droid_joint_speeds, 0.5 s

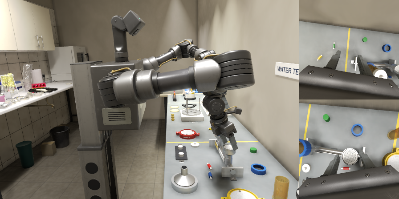R joints 101 20 -111 119 -65 -22 -13, 516 -108 128, 38 13 -91, 33 -95 1, 59. L joints 114 27 -113 109 -64 -6 -18, 588 178 222, 40 -6 -92, -16 -99 0, 52. Torso joints 710. Base. Camera 234 -935 541, -7 97 -23, 100 6 -6

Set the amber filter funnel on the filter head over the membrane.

[0.12, 0.06, 0.05, 0.04, -0.07, 0.11, 0.07, 0.42, 0.00, 0.00, 0.00, 0.00, 0.00, 0.00, 0.00, 0.53, 0.000, 0.000, 0.000, 0.000]
